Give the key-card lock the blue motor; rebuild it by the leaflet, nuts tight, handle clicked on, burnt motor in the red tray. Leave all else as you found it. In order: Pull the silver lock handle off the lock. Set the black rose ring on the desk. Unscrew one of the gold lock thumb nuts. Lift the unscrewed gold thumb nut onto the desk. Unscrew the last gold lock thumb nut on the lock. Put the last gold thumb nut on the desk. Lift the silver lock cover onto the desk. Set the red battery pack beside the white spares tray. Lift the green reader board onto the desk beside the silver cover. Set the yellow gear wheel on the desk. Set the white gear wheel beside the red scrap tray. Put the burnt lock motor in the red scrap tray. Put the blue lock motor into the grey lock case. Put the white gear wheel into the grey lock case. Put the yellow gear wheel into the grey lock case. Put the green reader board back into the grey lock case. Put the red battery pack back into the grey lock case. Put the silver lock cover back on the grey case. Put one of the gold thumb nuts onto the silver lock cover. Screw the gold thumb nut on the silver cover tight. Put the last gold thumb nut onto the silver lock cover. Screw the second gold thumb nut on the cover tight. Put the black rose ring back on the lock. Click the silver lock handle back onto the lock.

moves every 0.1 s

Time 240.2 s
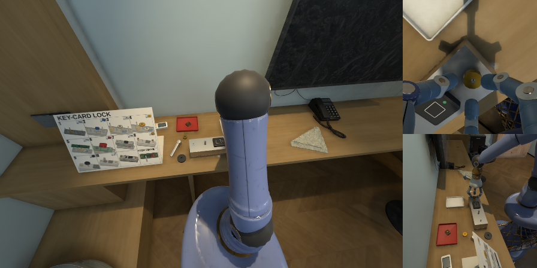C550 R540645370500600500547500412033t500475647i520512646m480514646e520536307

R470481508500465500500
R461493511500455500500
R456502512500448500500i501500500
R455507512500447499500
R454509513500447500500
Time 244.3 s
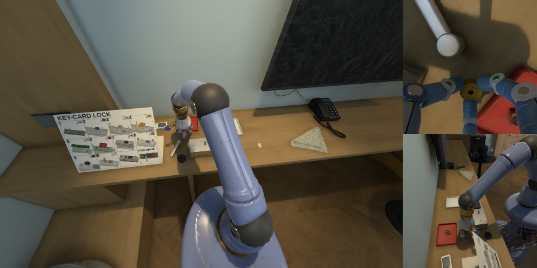C550 R475661385500600500483500599020t500483646i516509646m484510646e507554325

R508467488499457499500
R509474486499449499500
R508482485499448499500
R509488485499447499500
R509490485499447499500
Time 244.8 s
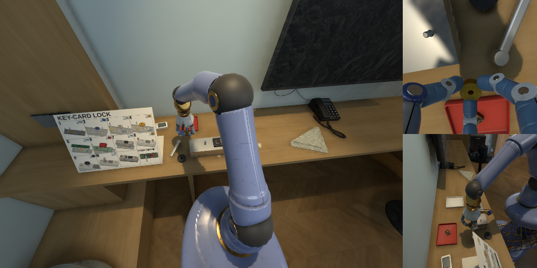C550 R479650378500600500416500554020t500483646i516509646m484510646e517544319

R509491485499447499500
R509491485499447499500
R509492485499447499500
R509493485499447499500i487494494m513491493
R509492485499447499500
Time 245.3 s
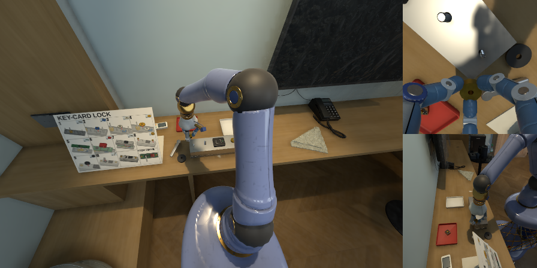C550 R484646369500600500413500451020t500483646i516509646m484510646e526540315

R509492485499447499500
R509493485499447499500
R509496486499450499500
R507504489499461499500
R504511493499473500500
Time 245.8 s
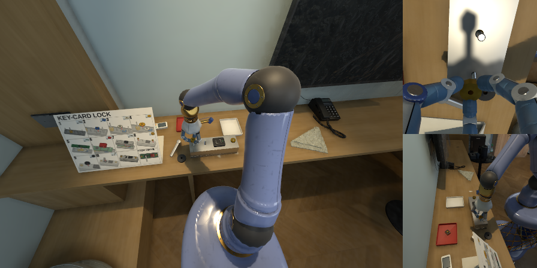C550 R489645363500600500479500402020t500483646i516509646m483509646e533537311

R502509497499486500500
R501503499
hold
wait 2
R500500499
R500501499
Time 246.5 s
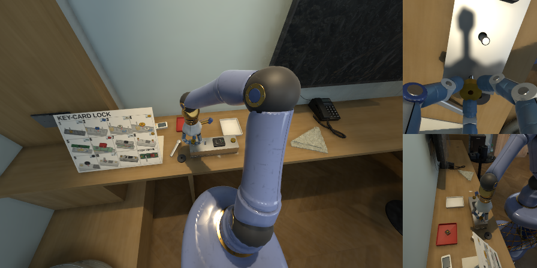C550 R489646362500600500486500401020t500483646i516509646m483509646e534537312

R500502499
R500504500
R500505500
R500505500
R500505500i487495494
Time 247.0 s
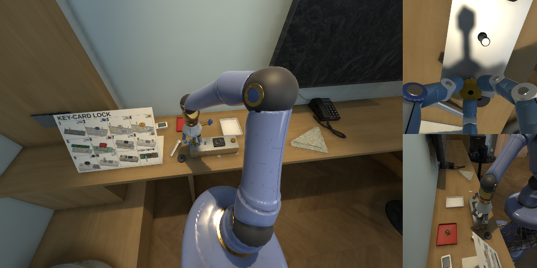C550 R489648362500600500486500401020t500483646i516509646m483509646e534538313

R500505500
R501505500
R501505500
R500505500
R500504500
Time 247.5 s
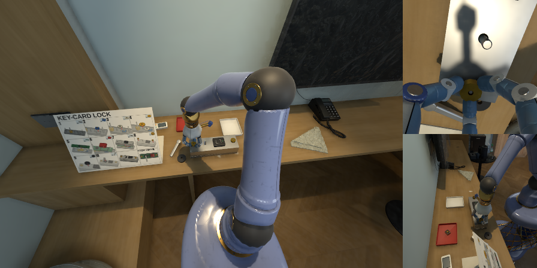C550 R489651362500600500486500401020t500483646i516510646m483509646e534539314

R500499500
R500499500
hold
hold
hold
hold
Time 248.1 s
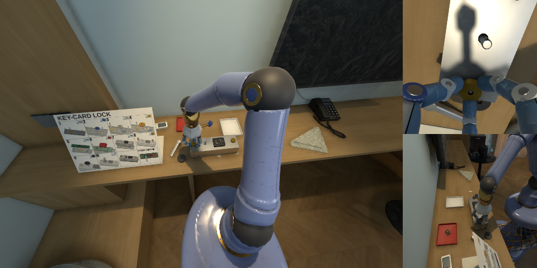C550 R489651362500600500486500401020t500483646i516510646m483509646e534539314

R500500500501524501500i487493493m514492493
R501500499501549501500
R501500499501560501500
R501500499500562501500
R500500499500562500500
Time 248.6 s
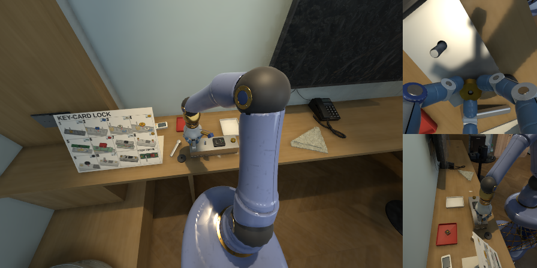C550 R490651362499600500413499450020t500483646i516509646m484510646e529537311

R500500499500561500500
R500500499501561501500i486496494m513491493
R500500499501561501500
R500500499500562501500
R500500499500561501500
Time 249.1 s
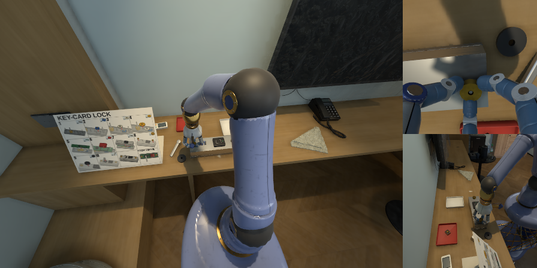C550 R489651361500600500417500556020t500483646i516509646m484510646e524536307

R499500500500561501500
R499500500500561500500
R499500500500561500500
R499500500501562501500
R499500500501561501500
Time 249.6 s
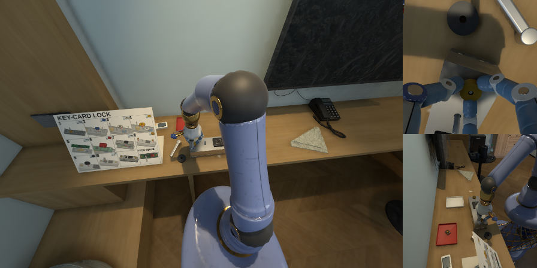C550 R489651361500600500515500599020t500483646i516509646m484510646e518536305

R500500500500561501500
R500500501500561501500
R500500501500561501500
R500500501500561500500
R500500501500561500500t499509496i486495493
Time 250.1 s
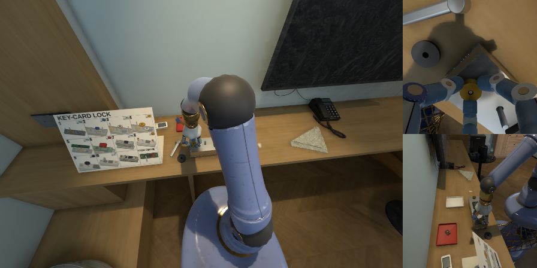C550 R489652362500600500596500529020t500483646i516509646m484510646e512536303

R500500501501560500500
R500500501501561501500
R500500500500562501500
R501500500500558501500t500507497i490496495m510493494
R501500500500539500500t500502499i496499498m503497498
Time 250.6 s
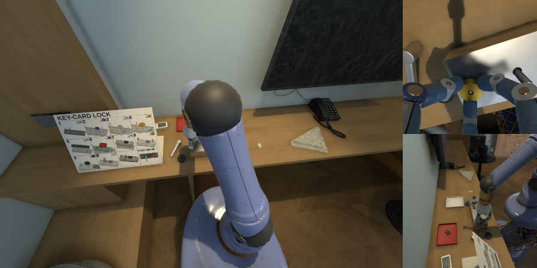C550 R489652362499600500577501436020t500483646i516509646m484510646e507537300

R501500499500514500500t500499500i500501500m499500500
R501500499500481499500t500499500i501501500m499501500
R500500499500454499500t500499500i501501500m498501500
R500500499500441499500t500499499i502501500
R501500500500439500500t500495499i504502500m496503500
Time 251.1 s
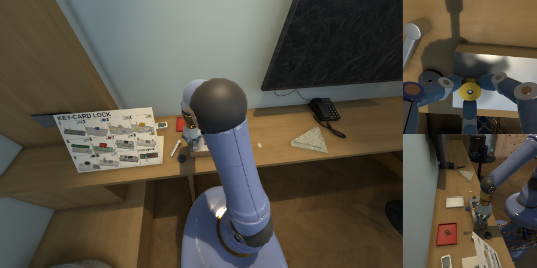C550 R489652362500600500596500471026t500480646i518511646m481511646e509537301

R500500500500439500500t500494500i505503500
R500499500500439500500i503502500
R500499500500440499500
R500500500500440499500
R500500500500439499500
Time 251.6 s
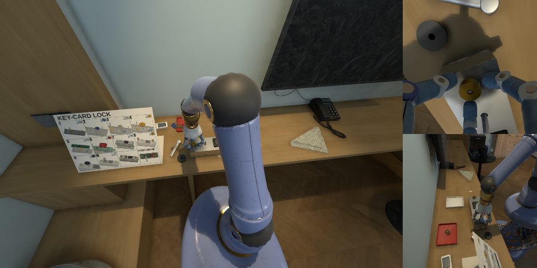C550 R489652361500600501559499581036t500474646i522513646m478513646e515536304

R500500500499440499500
R500500500499440499500
R500500500499439500500
R500499500500440500500
R500499500500440499500
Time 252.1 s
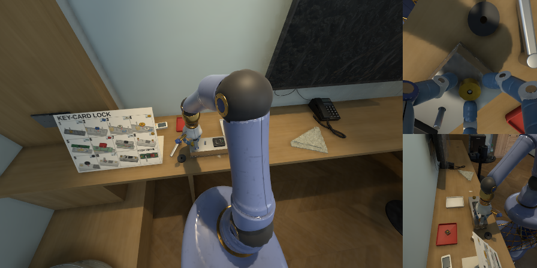C550 R489651361500600501454499589036t500474646i522513646m478513646e520536306

R500500500500439499500
R501500500499439499500
R500500500499439499500
R500500500499439499500
R500500500500440499500
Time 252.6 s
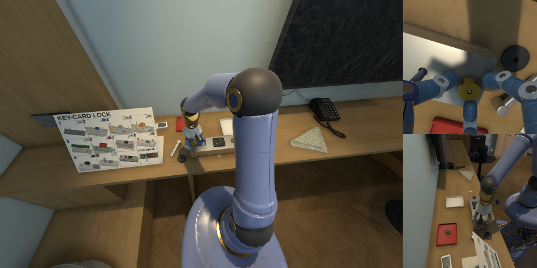C550 R489651361500600500400500497036t500474646i522513646m478513646e525536309

R500500500500439499500
R500500500499439499500
R500500500499439499500t500501500i499499500m501499500
R500500500499440499500t500502499i497498499m503498499
R500500500499442500500t500501500i499499500m501499500
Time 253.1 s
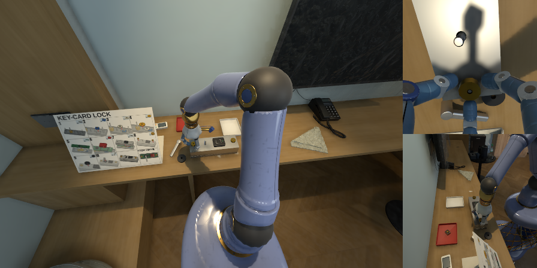C550 R489651361500600500459500409032t500476646i521512646m479512646e531538313

R500500500500461500500t500504501i497498501m503498501
R500500499500481500500t500503501
R500500499500493500500t500504500i496498500m504498500
R501500500500498500500t500505500i495497500m505497500
Rt500505500i495497500
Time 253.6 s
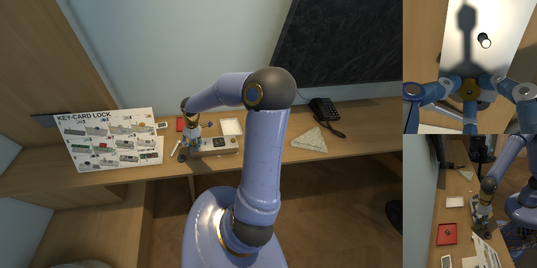C550 R489651361500600500486500401023t500480647i517510647m483510647e534539314

Rt500499500i500500499m502499500
R500500500500504500500t500504498i494496497m505497497
R500500500500525500500t500509496i489493494m510494494
R500500500500548500500t500510495i487492493m511493493
R500499500501559501500t500508496i489495494m509493495
